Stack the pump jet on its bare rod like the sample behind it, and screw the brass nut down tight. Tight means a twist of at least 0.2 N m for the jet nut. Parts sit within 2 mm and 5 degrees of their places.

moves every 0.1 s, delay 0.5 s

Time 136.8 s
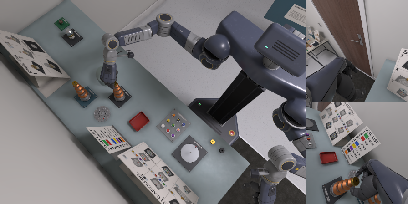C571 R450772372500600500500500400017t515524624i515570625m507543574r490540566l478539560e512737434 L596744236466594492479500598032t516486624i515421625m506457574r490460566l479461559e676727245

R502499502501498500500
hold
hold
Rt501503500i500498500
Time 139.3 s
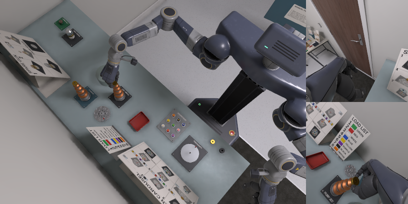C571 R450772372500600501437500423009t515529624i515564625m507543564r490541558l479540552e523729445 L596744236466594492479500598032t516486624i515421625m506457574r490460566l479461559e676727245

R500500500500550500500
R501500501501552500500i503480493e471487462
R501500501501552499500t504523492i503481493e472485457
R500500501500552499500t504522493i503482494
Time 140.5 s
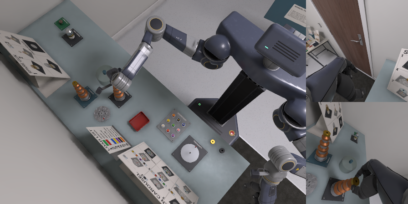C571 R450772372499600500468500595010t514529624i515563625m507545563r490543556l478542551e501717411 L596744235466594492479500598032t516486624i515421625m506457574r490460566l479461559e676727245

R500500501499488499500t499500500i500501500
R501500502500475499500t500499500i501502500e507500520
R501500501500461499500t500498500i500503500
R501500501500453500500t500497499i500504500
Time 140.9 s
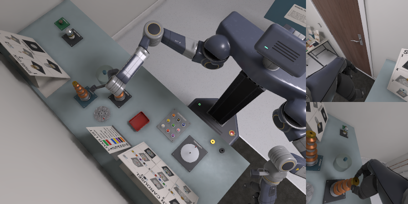C571 R450772372499600500476499597010t515529624i516563625m507545563r490543556l478542551e501718410 L596744235466594492479500598032t516486624i515421625m506457574r490460566l479461559e676727245

R501500501500450500500i500503500
R502500501500450500500i500501500
R501499500499451500500e527510539
R501499500499452500500m500499504r500499502l500499501
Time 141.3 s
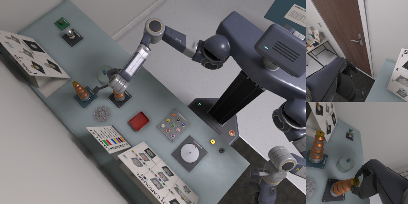C571 R450772372500600500450500587013t515527625i516565625m507545563r490543556l478542551e504716418 L596744235466594493479500598032t516486624i515421625m506457574r490460566l479461559e676727245

R501500500500453500500i499501500m500498507r500498506l501498505
R501499500499455500500m499499508r500499505l500498504e518519520
R501499500499457500500t500500501m499500506r500499503l501498504
R501499501499458500500m499500505r500500502l501499504
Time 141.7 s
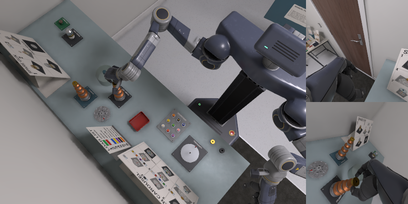C571 R450772372500600500404500529017t514524624i516568625m507545563r490543556l478542551e515719436 L596744236466594492479500598032t516486624i515421625m506457574r490460566l479461559e676727245

R500499500499458500500i500501500m500500502r500500502l501499504
R500499500499458500500t501500500m500500502r500500502l500501503e491520491
R501500500500455500500r500500502l500500502
R502499500500452501500m500500502r500500502
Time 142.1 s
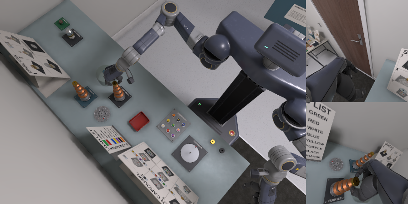C571 R450772372500600501408500460017t514524624i515569625m506543570r490541561l478540555e523727445 L596744235466594492479500598032t516486624i515421625m506457574r490460566l479461559e676727245

R502499500500450501500r500500502e472500468
R502500500500450500500i500499500e470487462
R502499500500451500500r500499501
R501499500501452501500
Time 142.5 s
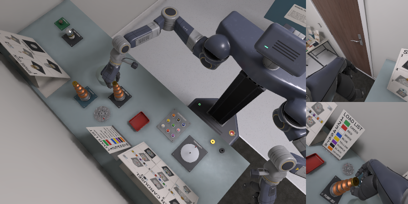C571 R450772372500600500444500417017t514524625i515570625m506543573r490541563l479539559e521735443 L596744236466594492479500598032t516486624i515421625m506457574r490460566l479461559e676727245

R501499500501466501500
R502498500501485500500
hold
hold
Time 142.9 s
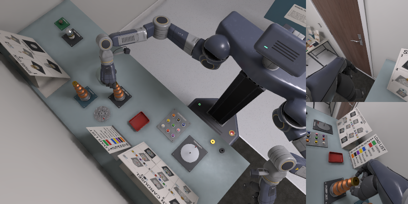C571 R450773372500600500525500403018t515524624i515570625m506543574r490541565l478539560e507734425 L596744236466594492479500598032t516486624i515421625m506457574r490460566l479461559e676727245

hold
hold
Rt500505500i500496500
hold
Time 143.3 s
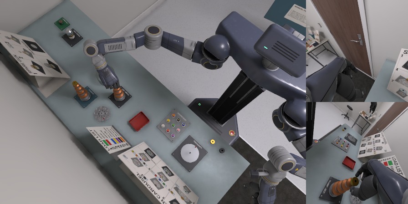C571 R450772371500600500561500421017t515524624i515570625m506543574r490540566l478539560e502731415 L596744235466594493479500598032t516486624i515421625m506457574r490460566l479461559e676727245

Ri500496500
Rt500499500i500496500
Rt500507498i500494499m500501499
Rt502520494i503482494m500500497r500501498l501501498
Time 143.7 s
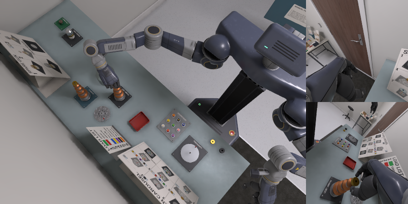C571 R450772372500600500561500421017t515524624i515570625m506543574r490540566l478539560e502731415 L596744236466594492479500598032t516486624i515421625m506457574r490460566l479461559e676727245

Rt503531489i504474489r500500497
Rt503529489m500500497l501500497
R502499501500507500500t504529489i505475490m500500497r500500497l501500497
R502499501500526500500t504531488i505473489m500500497r500500497e514504531
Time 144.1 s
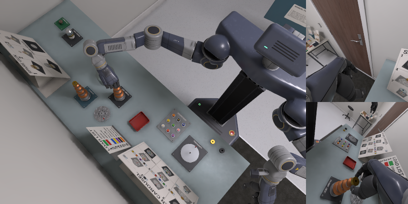C571 R450772372500600500561500421012t515527624i515565625m506543574r490540566l478539560e502731415 L596744236466594492479500598032t516486624i515421625m506457574r490460566l479461559e676727245

R502499501500544500500t505532487i505472487m500500497l500500498
R503499502500551500500t508533486i499470485m500500497r500500497l500500498
R502499502499552500500t512531487i502472487m500500497l500500498e531507543
R501499501499551500500t511527490i503476490m500500497r500501497l500501498
R502499500500549500500t511522492i502480492m500500497l500501498e527489529
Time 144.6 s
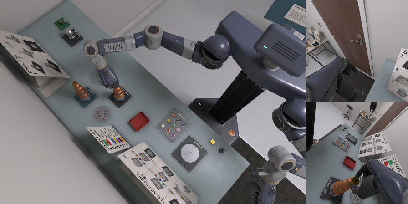C571 R450772371500600500553500415009t514530624i520563625m506543570r490540562l479539556e504732421 L596744235466594493479500598032t516486624i515421625m506457574r490460566l479461559e676727245

R502499500500546501500t509520493i502483494r500501498l500501498
R503499499499543501500t507517495i502486496m500501498r500501498e513476512
R503499499499541500500t505515495i502488496r500501499l500501499
R503499498499540500500t504515496r500501499
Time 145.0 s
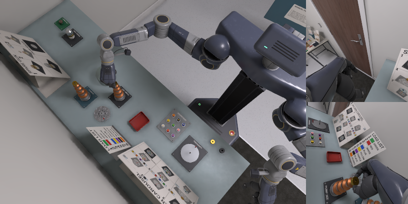C571 R450773372500600501480501402007t511531624i517563625m506543566r490540559l479540554e517735439 L596744236466594492479500598032t516486624i515421625m506457574r490460566l479461559e676727245

R502500498500540500500t503513496i502489496m500501499r499502499e491494491
R502500498500544500500t503517495i502485495m500501500e482504483
R501499498500548500500t504524491i504479492
R500499498501550501500t505528489i504475490
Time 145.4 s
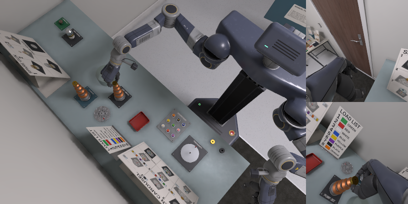C571 R450772373500600500422500437009t516530624i515564625m506544563r490541557l478541552e524725446 L596744236466594492479500598032t516486624i515421625m506457574r490460566l479461559e676727245

R500500498501551501500i505475490e471487461
R500500499500552501500t507528489e472486455
R499499499500552500500
R498499497500552500500t513533486i494471485e477497452
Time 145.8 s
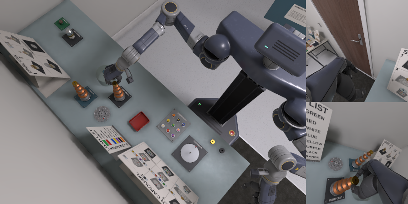C571 R450772373501600500400501497009t515530624i515564624m506545563r490543556l478542551e517722439 L596744236466594492479500598032t516486624i515421625m506457574r490460566l479461559e676727245

R499499497501549500500t519537481i492469480e482494454
R499498499501532500500t522536481i494468479
R501498501501512500500t525534483i501470484
Rt524528488i502477490m500500499
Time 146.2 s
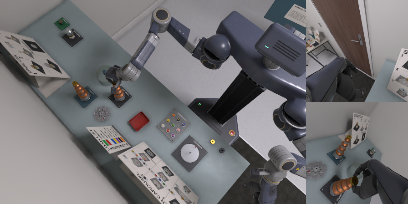C571 R451773373500600499427500568004t508533623i530559624m506545563r489543556l478542551e506718422 L596744236466594492479500598032t516486624i515421625m506457574r490460566l479461559e676727245

R499499500t517521493i501485495l500501499
Rt506514496i501491497
R494500500500493501500t497505499i499496499l501500500
R495500501500484501500t494499500i501499499m500500501l500499501
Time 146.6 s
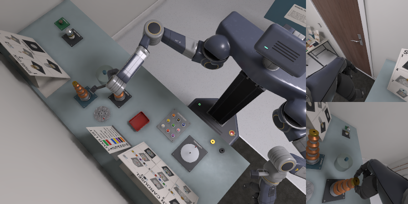C571 R450773372500600500476500597007t506532623i518562624m506545563r489543556l478542551e501717410 L596744235466594493479500598032t516486624i515421625m506457574r490460566l479461559e676727245

R497499502499470501500t496498500i501499500
R499499502499458500500t499497499i501501499
R501499501500452500500t499497500i500503500
R501499501500450501500t500495500i500506500m500499505r500498504l501500501
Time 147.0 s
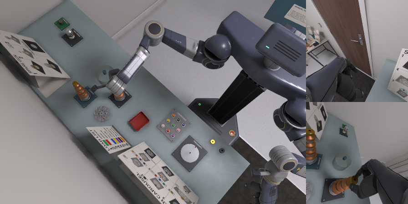C571 R452772372501600500475500597010t519530624i515565625m506545562r489543555l478542550e501717410 L597744235466594492479500598032t516486624i515421625m506457574r490460566l479461559e676727245

R501499501499450501500i499504500m500500506r500499503l502498503
R501499500499451500500t501498500i500501500m500500506r501498507l502497504e527511538
R501499500499452500500t500501500i499500500m500500506r500499504l501498505
R501499500499454501500m500499504e521517524
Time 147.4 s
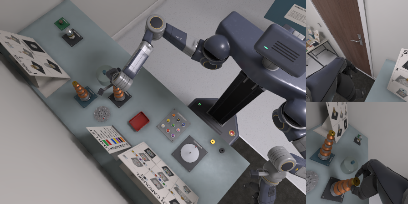C571 R450773372501600500431500572014t515526624i516565625m506545563r489543556l477541551e507716424 L596744235466594493479500598032t516486624i515421625m506457574r490460566l479461559e676727245

R501499500499456501500t500501500m500499504r500500502l500500503
R501499500499457501500r500500502l500500503
R501499501499458501500
R501499501500458501500r500500502e496521496
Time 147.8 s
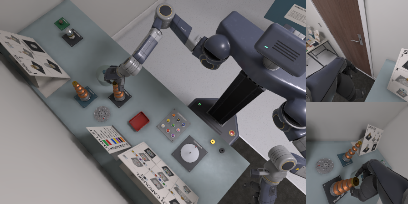C571 R450773372501600500400501505020t515522624i515570625m506545569r490541561l479539555e519721440 L596744236466594492479500598032t516486624i515421625m506457574r490460566l479461559e676727245

R501499500500457500500
R501500499500454500500
R501500500500451501500r500499501
R501499500500450501500e471498466
